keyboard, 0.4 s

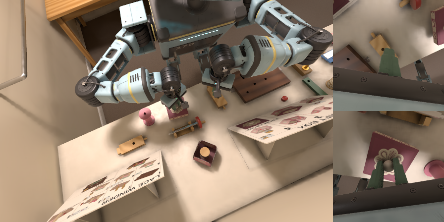R -68 728 377, 0 100 -1, -69 -1 -72, 21. L 108 666 393, 0 100 0, -92 0 40, 0. Base. Camera 798, -14 89 43, 99 15 0

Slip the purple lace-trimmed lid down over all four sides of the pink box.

R> d20 r46 s32 e38 x8
